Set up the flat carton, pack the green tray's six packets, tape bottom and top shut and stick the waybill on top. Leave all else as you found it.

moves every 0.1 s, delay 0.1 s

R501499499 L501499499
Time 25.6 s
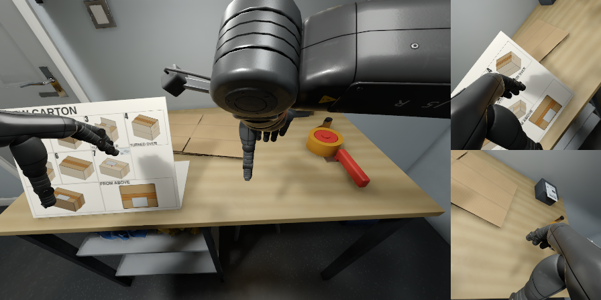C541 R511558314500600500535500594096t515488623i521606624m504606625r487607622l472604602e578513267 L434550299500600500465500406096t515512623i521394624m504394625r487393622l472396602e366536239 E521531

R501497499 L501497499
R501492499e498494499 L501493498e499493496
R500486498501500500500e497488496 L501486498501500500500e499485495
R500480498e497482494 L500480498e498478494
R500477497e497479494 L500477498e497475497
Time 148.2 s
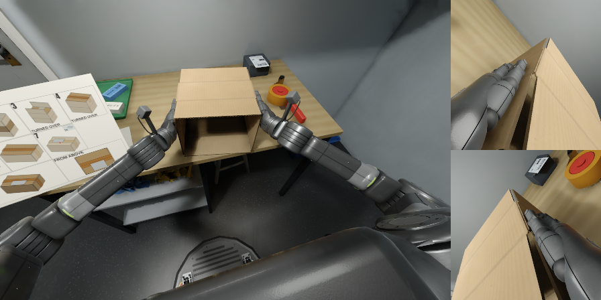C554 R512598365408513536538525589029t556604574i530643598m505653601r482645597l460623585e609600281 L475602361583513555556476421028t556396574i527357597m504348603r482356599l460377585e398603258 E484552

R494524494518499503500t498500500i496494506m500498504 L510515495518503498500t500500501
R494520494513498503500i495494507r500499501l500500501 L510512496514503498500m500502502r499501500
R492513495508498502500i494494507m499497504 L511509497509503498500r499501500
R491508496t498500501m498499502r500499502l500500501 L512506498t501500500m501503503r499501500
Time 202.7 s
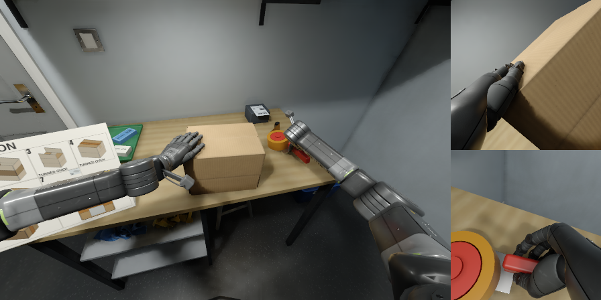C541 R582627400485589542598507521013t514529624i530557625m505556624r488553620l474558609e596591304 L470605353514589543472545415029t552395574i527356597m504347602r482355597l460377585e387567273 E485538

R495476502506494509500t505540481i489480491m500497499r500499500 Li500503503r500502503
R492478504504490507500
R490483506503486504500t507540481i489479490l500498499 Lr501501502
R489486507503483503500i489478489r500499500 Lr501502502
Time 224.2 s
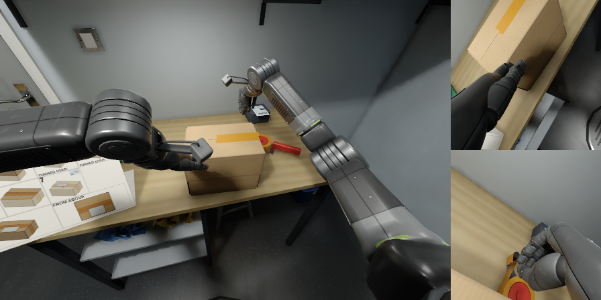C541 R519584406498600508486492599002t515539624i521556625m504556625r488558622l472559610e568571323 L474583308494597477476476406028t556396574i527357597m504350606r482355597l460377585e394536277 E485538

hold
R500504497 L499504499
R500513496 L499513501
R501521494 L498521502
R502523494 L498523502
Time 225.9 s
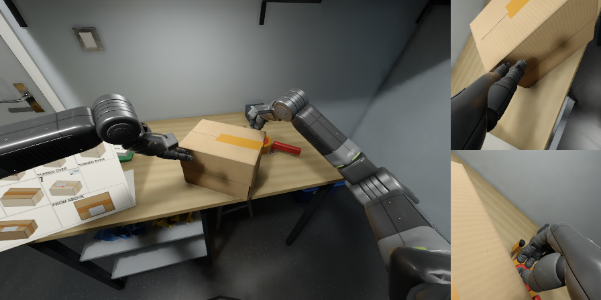C541 R531595390493597521467478592005t515537624i521557625m504557626r488558622l472559610e595584308 L458594330491597477463475410028t556396574i527357597m505350606r482355597l460377585e388545274 E485538

R509499475505490503500 L485499531501506500500
R506500474505490503500 L487500531500506500500
R504499474505490503500 L489499532500506500500
R502500474505490503500 L491499532501507500500
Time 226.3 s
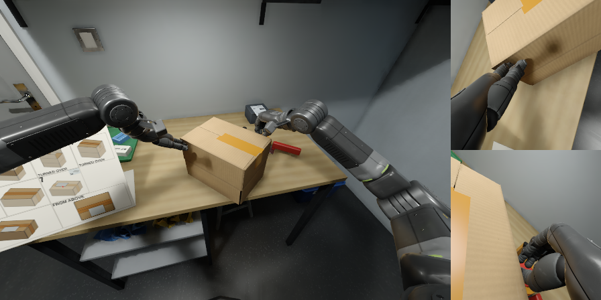C541 R534595380485595528454468583005t515537624i521557625m504557626r488558622l472559610e609584296 L451594344489597478454475415028t556396574i527357597m505350606r482355597l460377585e392548278 E485538

R500499474505490503500 L492499532501506500500e517501513
R497499473505490504500 L493499532501506500500e521500516
R495499474505490504500 L495499532501506500500e524500517
R493499475505490504500 L498499531501507500500i500500501
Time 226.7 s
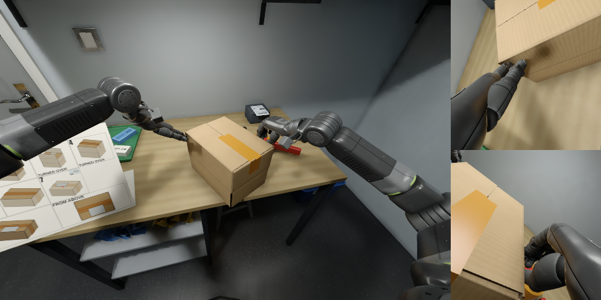C541 R534595370476592532445460574005t515536624i521557625m504557626r488558622l472559610e617581287 L448594358487597479447476419028t556396574i527357597m505350606r482355597l460377585e400548284 E485538

R491499475505490504500 L499499531500507500500i500499500
R489499476504490504500 L500499531500506501500
R488499477504490504500 L501499530501506500500
R486499479504491505500 L503498529501506500500i500499498
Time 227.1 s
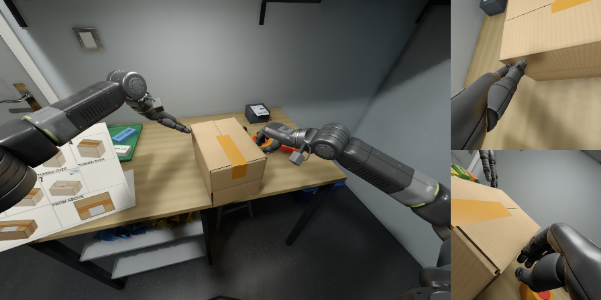C541 R530595361467588534438453563005t515536624i521557625m504557626r488558622l472559610e622578281 L448594370485597480440475424028t556396574i527356597m505350606r482355597l460377585e414549292 E485538

R490500482503492504500 L501499522501506500500
R498499488502495503500 L496498510
R506494493501497501500 L490494497i500499498
R507484496 L489484485i500498497
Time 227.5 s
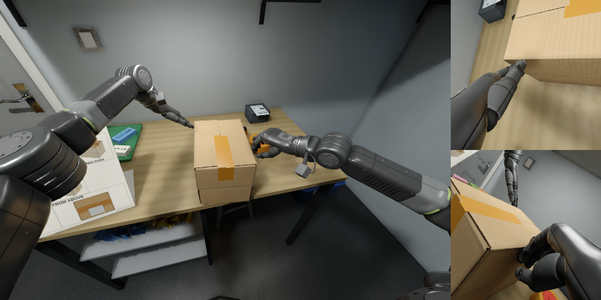C541 R527595355460585534436448556005t515536624i521557625m504557626r488558622l472559610e623576278 L448594378484597482435476428027t556396574i527358599m505350606r482355597l460377585e425549295 E485538

R507474499 L491475477i500497496
R507469500 L494468474
R506472500 L497472477e475485487
R504484499 L499484486i500498498
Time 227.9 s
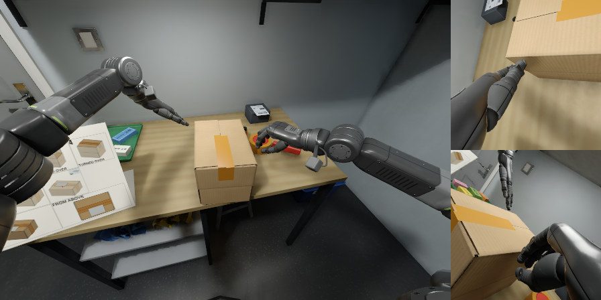C541 R531585355460585534435447555005t515536624i521557625m504557626r488558622l472559610e626569277 L445585370484597483435476428027t556396574i526358599m505350606r482355597l460377585e411544290 E485538

R501494499 L499494495
Li501498497
Li501498497
Li500499499
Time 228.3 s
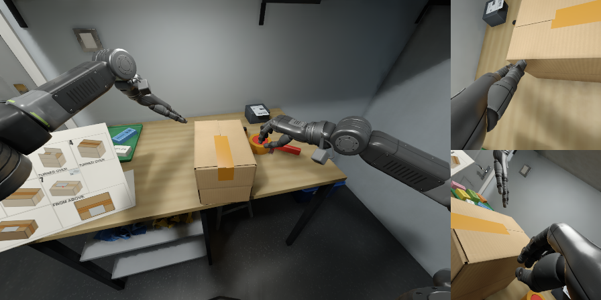C541 R532583355460585534435447555005t515536624i521557625m504557626r488558622l472559610e626568277 L445582368484597482435476428028t556396574i527356597m505350606r482355597l460377585e410543289 E485538

L499499498i500501501
R499498498
R498498498 Li500501501
hold
